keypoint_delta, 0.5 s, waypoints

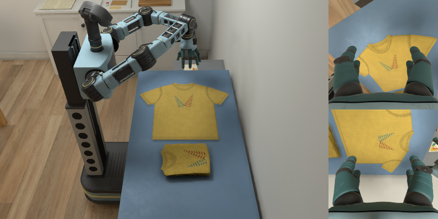R 90 964 1421, 0 100 0, 1 0 100, 112, tips 19 -65 132, 19 65 132, -19 65 132, -19 -65 132. L 119 1100 1619, 0 100 0, 90 0 -44, 112, tips 19 65 132, 19 -65 131, -19 -65 131, -19 65 131. Base. Camera 1290, -2 69 73, 100 3 0

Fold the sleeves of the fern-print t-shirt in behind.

R514544456529500511469500490t500505499i500496499m500496499r500504500 L511523491483501515514500483t500492502i500511502m500511502r500489502 B500501500
